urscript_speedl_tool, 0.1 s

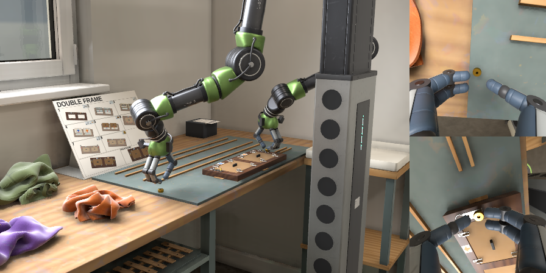R 255 466 1956, 0 100 0, 67 0 -75, 21, tips 0 -20 129, 12 18 130, -12 19 130. L -137 464 1506, 0 100 0, 58 0 82, 26, tips 0 22 130, 12 -20 131, -12 -21 131. Base. Camera 508, 0 21 98, 100 0 0

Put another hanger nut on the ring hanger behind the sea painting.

speedl(in_tool([0.000, 0.000, 0.000, 0.00, 0.00, 0.00]), a=5) # right
rq_move(211) # right
set_thumb([0.000, 0.000, 0.000]) # right
set_index([0.000, 0.000, 0.000]) # right
set_middle([0.000, 0.000, 0.000]) # right
speedl(in_tool([0.001, 0.002, 0.074, 0.00, 0.00, 0.00]), a=5) # left
rq_move(203) # left
set_thumb([0.000, 0.000, 0.000]) # left
set_index([0.000, 0.000, 0.000]) # left
set_middle([0.000, 0.000, 0.000]) # left
set_base([0.000, 0.000, 0.00])
